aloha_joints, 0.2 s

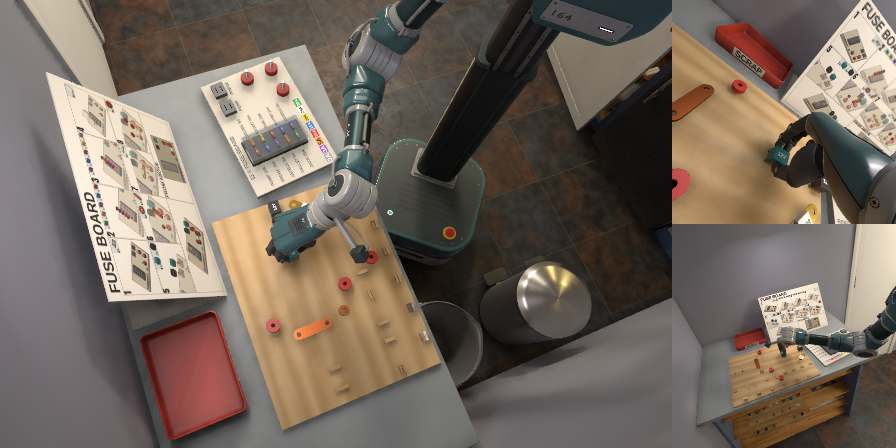R joints 12 25 -11 93 -9 -80 61, 546 -334 40, 3 -4 -100, 64 -77 5, 19, tips 15 28 125, 24 62 126, 7 62 126, -10 40 66, -21 39 59. Torso joints 872. Base. Camera 796 -244 1045, -32 -2 -95, -31 95 8
[0.215, 0.432, -0.190, 1.615, -0.152, -1.399, 1.073, 0.20, 0.015, 0.028, 0.125, 0.024, 0.062, 0.126, 0.007, 0.062, 0.126, -0.010, 0.040, 0.066, -0.021, 0.039, 0.059, 0.872, 0.000, 0.000, 0.000]

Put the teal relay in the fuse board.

[0.213, 0.431, -0.191, 1.615, -0.152, -1.399, 1.073, 0.03, 0.017, 0.045, 0.119, 0.022, 0.053, 0.123, 0.006, 0.055, 0.122, -0.010, 0.040, 0.064, -0.021, 0.039, 0.057, 0.872, 0.000, 0.000, 0.000]
